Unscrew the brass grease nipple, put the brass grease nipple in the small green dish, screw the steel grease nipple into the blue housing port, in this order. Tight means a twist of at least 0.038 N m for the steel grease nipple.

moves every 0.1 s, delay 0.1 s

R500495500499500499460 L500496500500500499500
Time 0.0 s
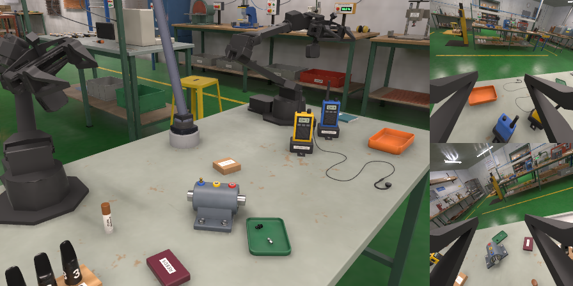C522 R444530400589510455454537419066 L607533546546525415413493451066

R504497501500497502460
R511500502502493507460
R520506503504488513461 L501496500
R529512505505483519500
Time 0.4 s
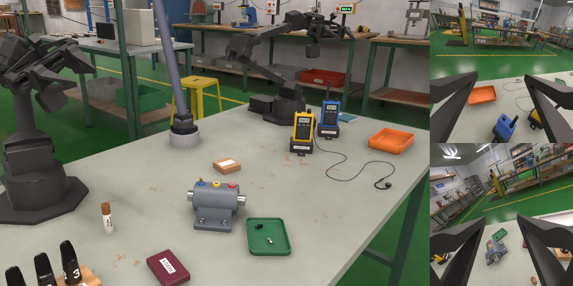C522 R446532400590518460456536418036 L606533546545525415413493452066

R537520507505479525500
R542526508505477530500
R546530511503476534500
R548533512501476536500
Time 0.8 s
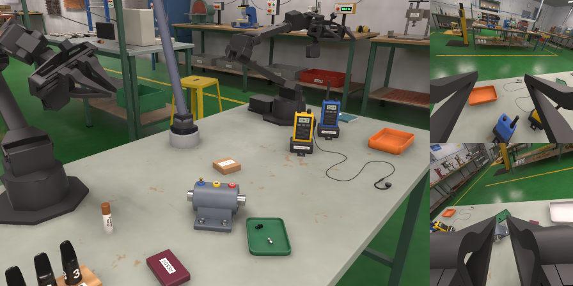C522 R459542403586548484466530411015 L607533546546525415413493451066

R549533512498477537500
R549532511496478537500
R548530510493480536500
R545530509492482535500
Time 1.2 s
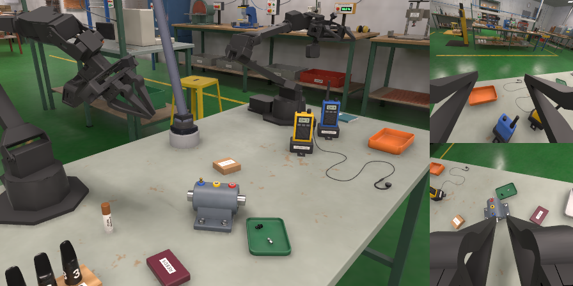C522 R473555408560580501479516403015 L607533546546525415413493451066

R543529508491484533500
R541530508492486532500
R538530508493488529500
R534531508495490525500
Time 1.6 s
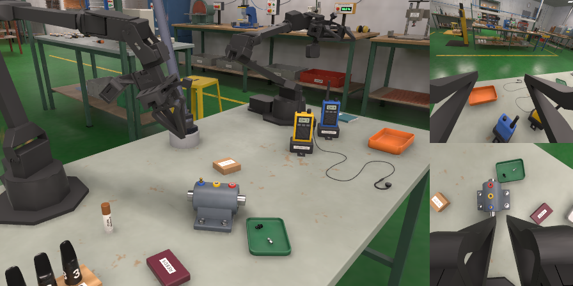C522 R486567411525597500492502400015 L607533546546525415413493451066

R528529507497492520500
R521527504498493516500
R514523502500495511500
R508518500
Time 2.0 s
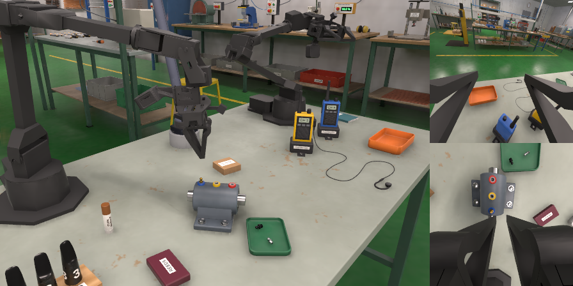C522 R492578413503600499500499400015 L607533546546525415413493451066

R505510499
R504503499500499499500
hold
hold
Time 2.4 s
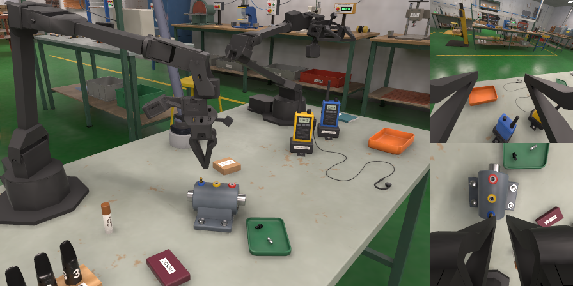C522 R493582412501600500501500400015 L607533546546525415413493451066

hold
R502495500
R502492500499500498500
R503490500499500497500
hold
R503490500
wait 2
R502491502500500497500
R500493505501500497500
R498497509502500497500
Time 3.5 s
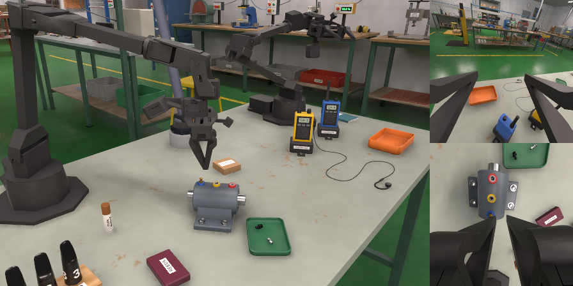C522 R493582412500600500501500400015 L607533546546525415413493451066

R496500512503500498500
R495501513503499498500
R496501513503499498500
R497501512503499498500
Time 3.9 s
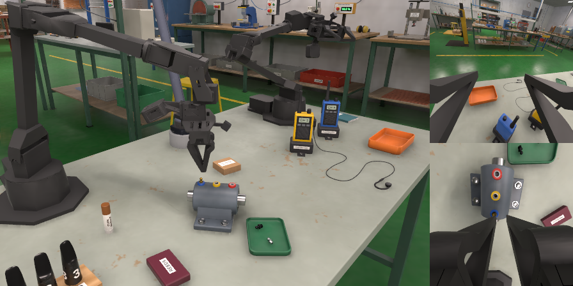C522 R491585415499600503501503400015 L607533546546525415413493451066

R498501510
R499501507501499498500
R500500505
R501498504
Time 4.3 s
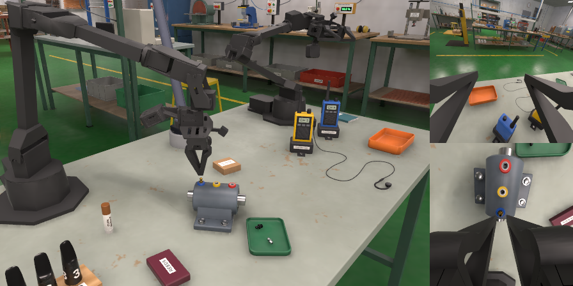C522 R490588417499600505501505400015 L607533546546525415413493451066

R502496503500499498500
R502495503
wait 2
R502498503500499499500
R501501503
R502504503
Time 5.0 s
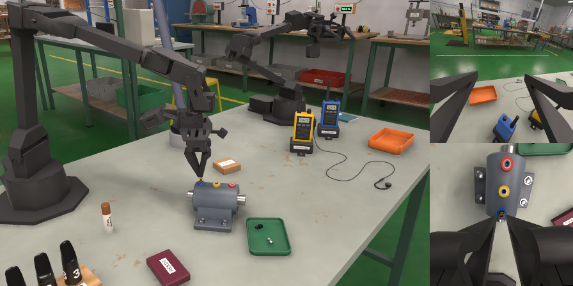C522 R490589417499600505501506400015 L607533546546525415413493451066

R502506502
R503506502
R503505502
R502503502
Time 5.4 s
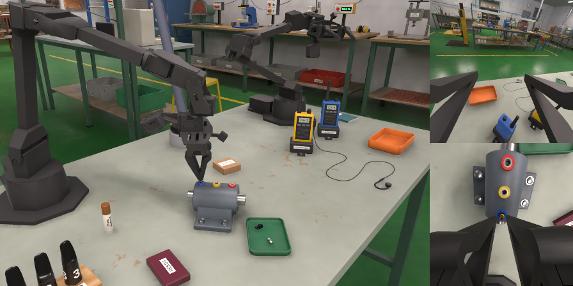C522 R490591417499600505501505400015 L607533546546525415413493451066

R501501502
hold
hold
R502498502
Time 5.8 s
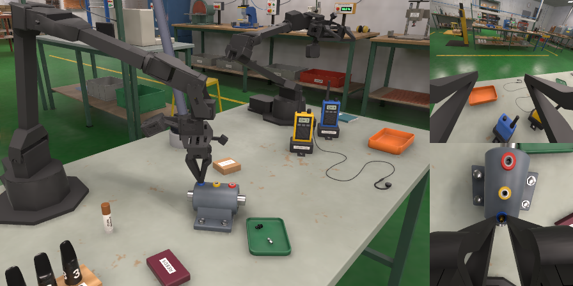C522 R490593417499600505501506400015 L607533546546525415413493451066

hold
hold
hold
R502497502500500499485
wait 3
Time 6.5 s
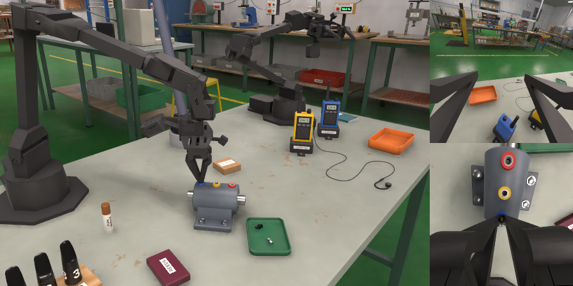C522 R490593417499600505501505400007 L607533546546525415413493451066

R502496503501497499500
R503494501500486498500
R504493499500471496500
R505492498500453495500
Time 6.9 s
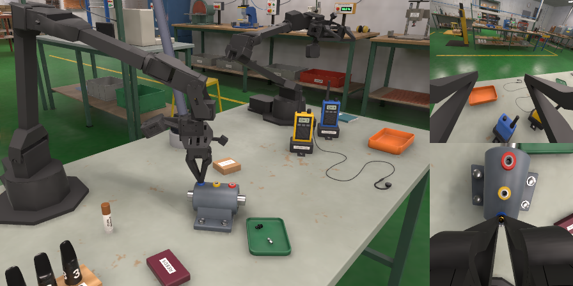C522 R490593417499600505509505401006 L607533546546525415413493451066

R505492497500440494500
R506492497500433494500
R506492498500431494500
R506492498500431494500
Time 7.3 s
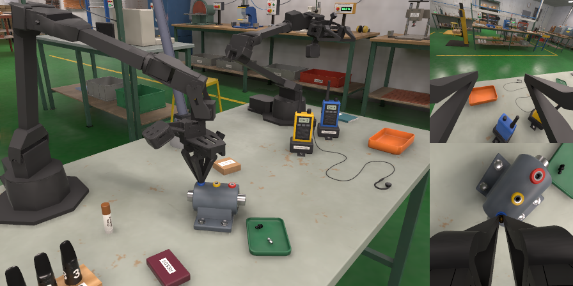C522 R490593416499600505571504430006 L607533546546525415413493451066

R506492498500430494500
R506492500500429494500
R506492501500429495500
R506492502500429495500
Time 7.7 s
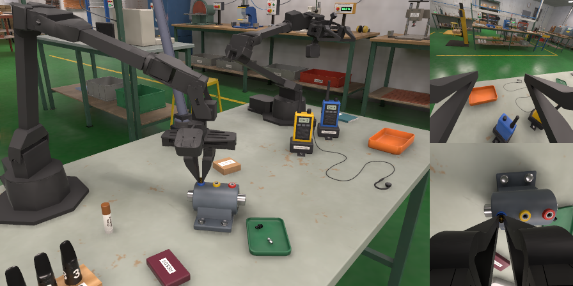C522 R491593416499600505600500505006 L607533546546525415413493451066

R506492502500429495500
R506492503500429495500
R505491503500429495500
R505491503499429494500
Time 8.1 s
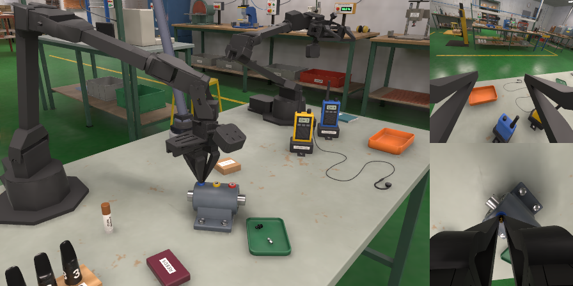C522 R492593417499600506563496577006 L607533546546525415413493451066

R504491503499429494500
R503490503499429494500
R501490503499429494500
R501490503500429494500
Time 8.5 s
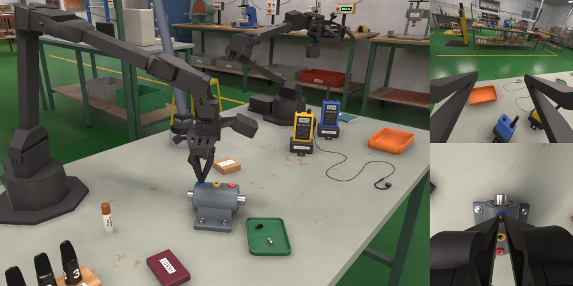C522 R492593417499600505485495599006 L607533546546525415413493451066

R500490502500429494500
R500490502500429493500
R500490502499429493500
R500490501499430493500
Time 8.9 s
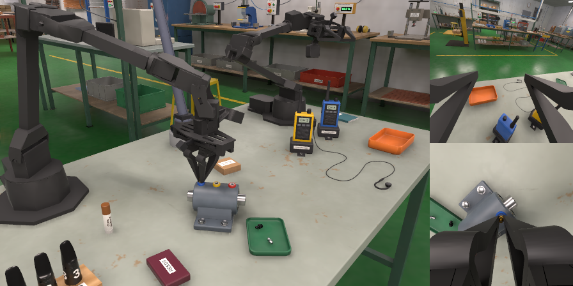C522 R491593418499600506416496555006 L607533546546526415413493451066

R500490500499430493500
R500490499499429493500
R500490498499429493500
R500490498499430493500
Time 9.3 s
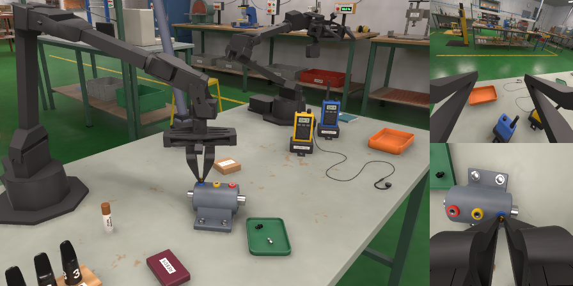C522 R491593418499600505401499485006 L607533546546526415413493451066

R500489498500432493500
R500490498500440494500
R501490498500451494500
R501490499500468495500
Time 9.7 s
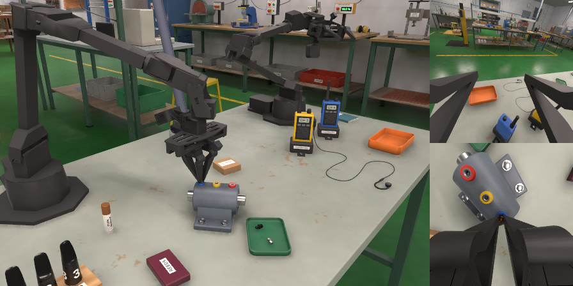C522 R490592418499600505448504414006 L607533546546526415413493451066

hold
hold
hold
R502489500500514498515
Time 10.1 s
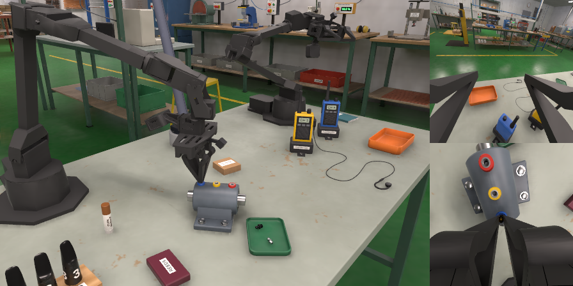C522 R490592417499600505467505406006 L607533546546526415413493451066

R503489500500530499500
R503489499500549500500
R504489499499561500500
R504489499499568501500
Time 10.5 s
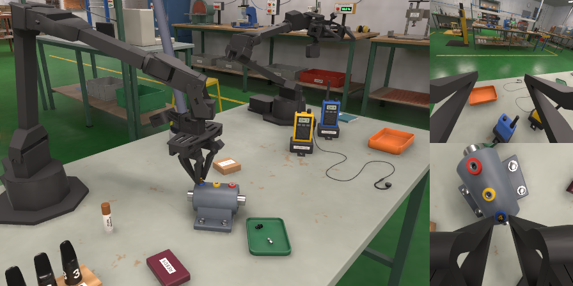C522 R489592418498600506435503424021 L607533546546526415413493451066

R504489498499570501500
R504489499499571501500
R505489499499571500500
R505489499499571500500
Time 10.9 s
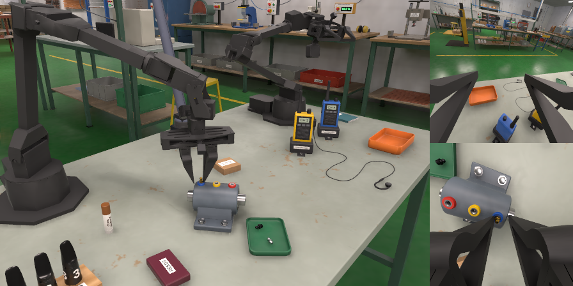C522 R489592418498600506400498497021 L607533546546526415413493451066

R505489499499571500500
R505489499499571500500
R505489499499571500500
R505489499499571500500
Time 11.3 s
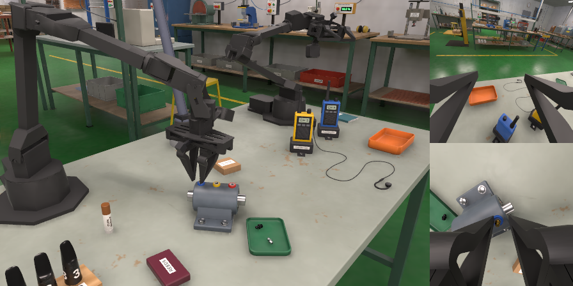C522 R489592418498600506432495573021 L607533546546526415413493451066

R505489499499571500500
R505489499499571500500
R505489499499571500500
R504489499499571500500
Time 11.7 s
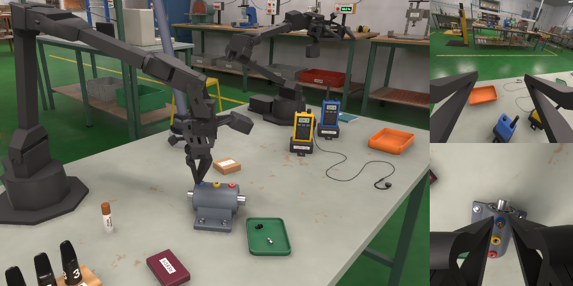C522 R489592417498600505509495599021 L607533546546526415413493451066

R504489499499571500500
R504489499499571500500
R504489499499571500500
R504489499499570500500
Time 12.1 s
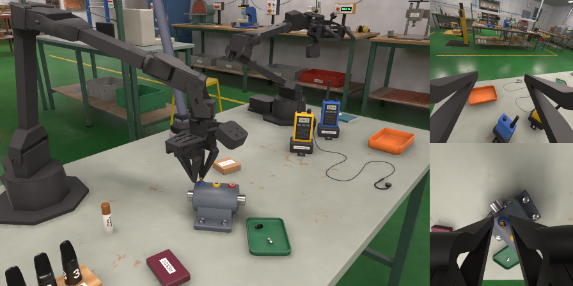C522 R490592417498600505580498560021 L607533546546526415413493451066

R504489499500570500500
R504489499500571500500
R504489499500571501500
R504490499499572501500
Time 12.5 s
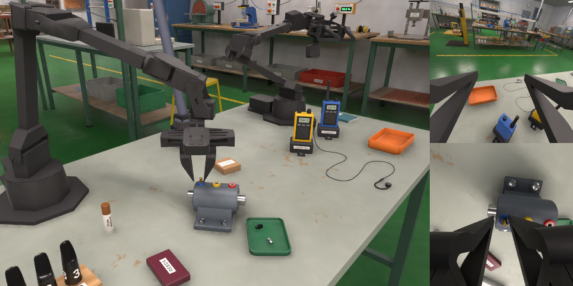C522 R490592418498600506598503481021 L607533546546526415413493451066

R504490499499572501500
R505490499499571500500
R505489499499569500500
R505489499499561500500
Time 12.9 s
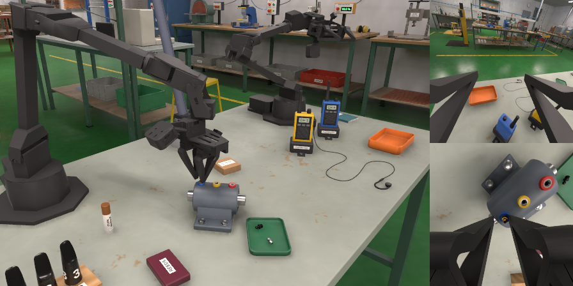C522 R489592418498600506551506414021 L607533546546526415413493451066

R504489499499551500500
R504489499499532499500
R505489499499516497500
hold
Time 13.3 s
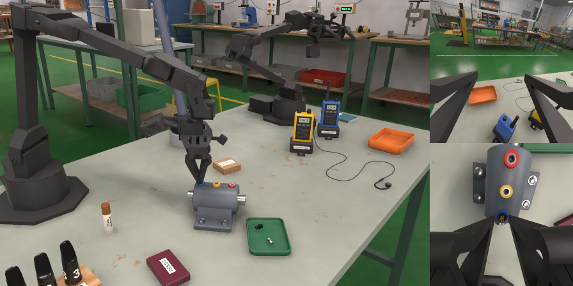C522 R489592417498600505499505400021 L607533546546526415413493451066

hold
R505489499500501497479
hold
hold
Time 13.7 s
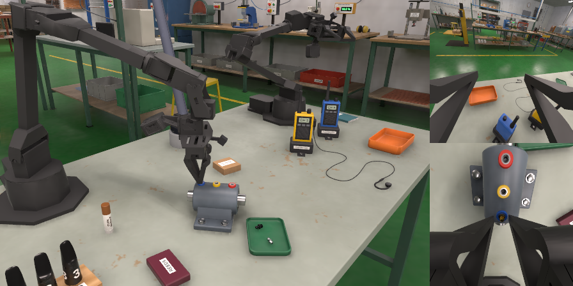C522 R489592418498600506496505400013 L607533546546526415413493451066

hold
hold
hold
R505490499499492496500
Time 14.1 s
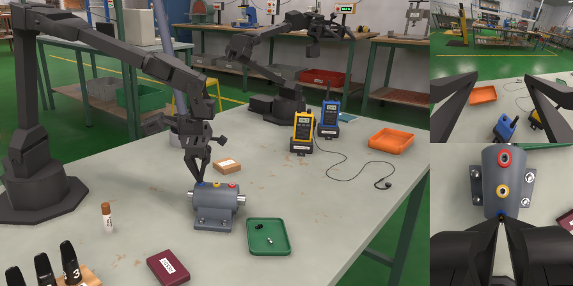C522 R489592417498600506496506400006 L607533546546526415413493451066

R504491498500478496500
R504492497500460495500
R504492496500445495500
R505492496500436494500
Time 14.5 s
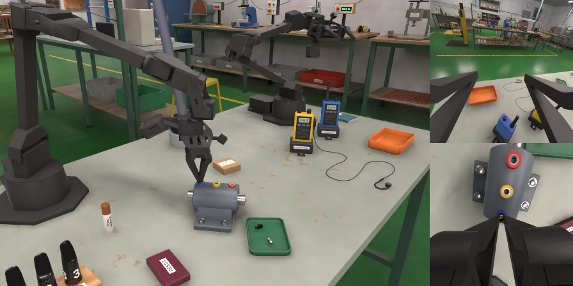C522 R489592417498600505526506404006 L607533546546526415413493451066

R506492496501432494500
R507492497501430494500
R507492497501429494500
R507492499500429494500
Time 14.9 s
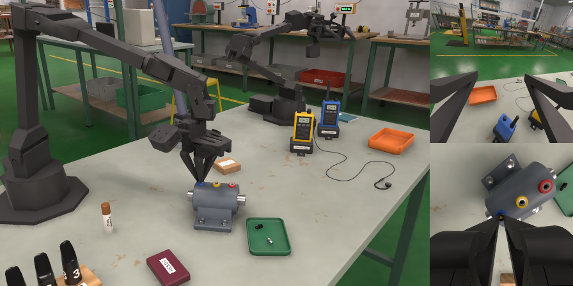C522 R490592416498600505588504452006 L607533546546526415413493451066

R508492500500429494500
R508492502500429494500
R507492503500428495500
R507492503500428495500
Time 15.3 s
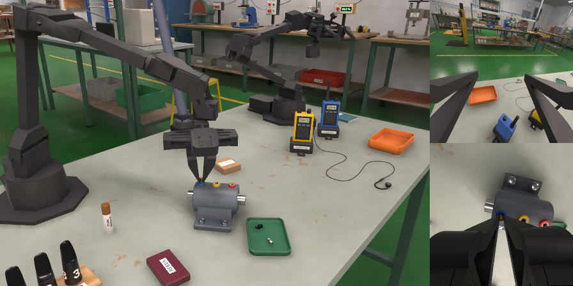C522 R491592416499600506594499533006 L607533546546526415413493451066

R506492504500428495500
R505492504500428494500
R504491504500428494500
R503491505500428494500
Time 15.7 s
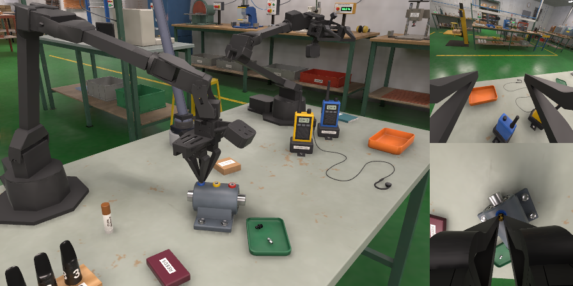C522 R492592417499600506538495592006 L607533546546526415413493451066

R502491505499429494500
R501490504499429494500
R500490504499429494500
R500490504500428494500
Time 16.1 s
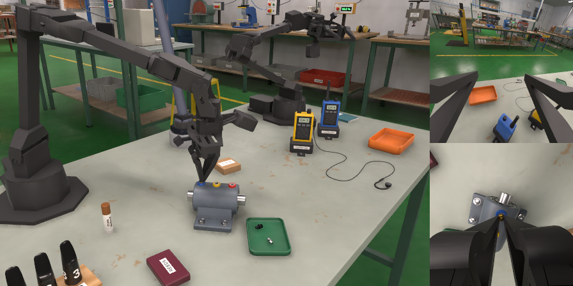C522 R492592418498600505457494590006 L607533546546526415413493451066

R499490503500429493500
R499491502500429493500
R498491501500429493500
R498491500500429493500
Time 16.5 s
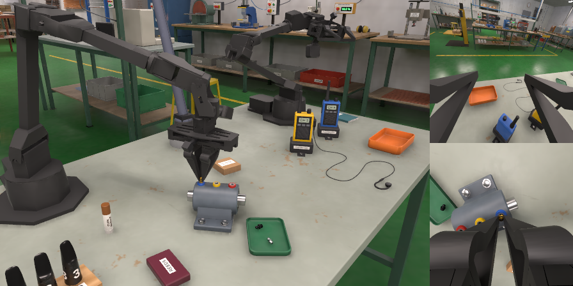C522 R491592419498600506404497527006 L607533546546526415413493451066

R498490499500429493500
R498491498500430493500
R498491497500430493500
R499491497500435493500
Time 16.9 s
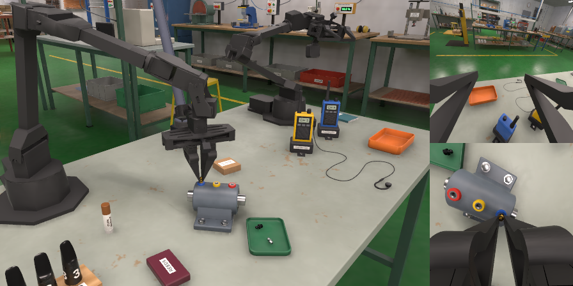C522 R490592418498600506416502446006 L607533546546526415413493451066

R500491497500443494500
R501491498500459495500
R501491499500477496500
hold
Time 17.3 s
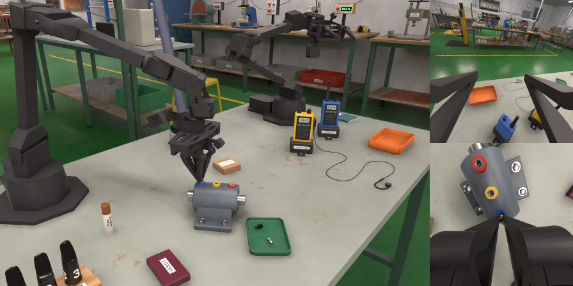C522 R489592418498600506463505407006 L607533546546526415413493451066

hold
R503491500499514498515
R503492500499530499500
R503492500499549500500
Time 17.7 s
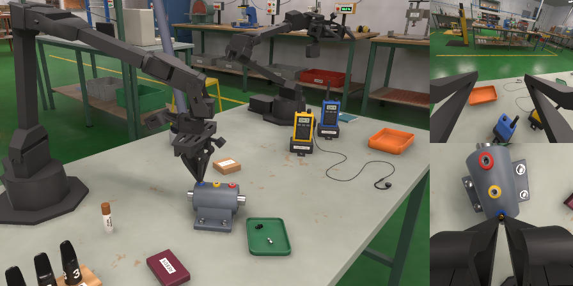C522 R489592418498600506459504409015 L607533546546526415413493451066

R503492500499560501500
R503492500500567501500
R504492501500570501500
R504492501500571501500
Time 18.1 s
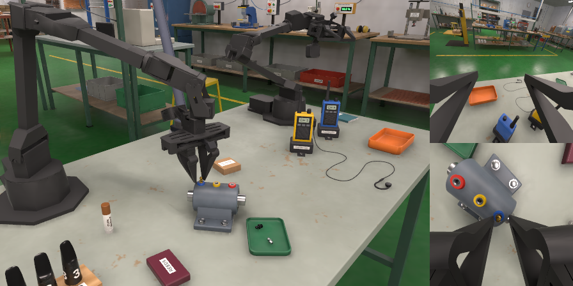C522 R489592418498600506410501457021 L607533546546526415413493451066

R503492500499571501500
R503492500499571501500
R503492500499570501500
R503492500500570501500
